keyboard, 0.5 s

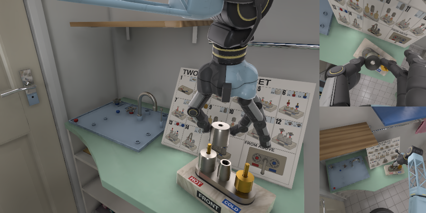R 144 235 411, 9 97 23, 96 -3 -27, 41, tips 0 -33 176, 30 95 176, 0 31 178, -30 95 177. Camera 1250, 0 40 92, 100 1 0

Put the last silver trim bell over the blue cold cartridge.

> d43 f8 s58 i2 q10 x15
